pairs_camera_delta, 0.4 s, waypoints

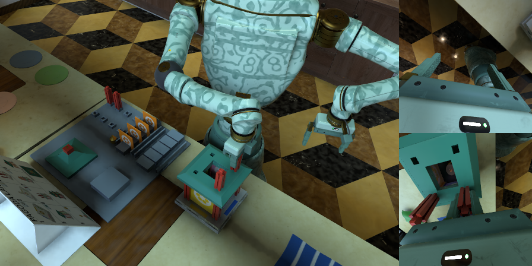R 115 87 982, -4 67 74, 60 -58 55, 22. L 415 41 1054, -5 66 75, -97 -20 11, 110. Base. Camera 1009, 5 -67 -74

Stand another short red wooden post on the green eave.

R: position x=-1 y=+1 z=+1 rotation rx=+0.1 ry=+0.0 rz=+0.1 grip=+18 | L: position x=+0 y=+0 z=+0 | base forward=+0 left=+0 turn_left=+0.0
